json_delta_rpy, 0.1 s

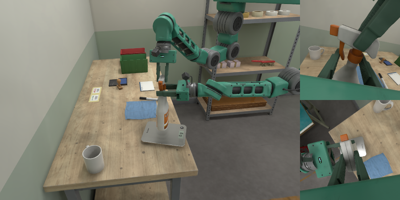R 493 -311 314, 28 16 -95, 46 -89 -1, 23. L 504 -325 274, 46 -89 -9, -89 -46 0, 51. Base. Camera 1141 167 712, -65 -55 -52, -63 77 -3

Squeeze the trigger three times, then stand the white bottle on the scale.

{"right": {"grip": 0.13}, "left": {"grip": 0.74}}
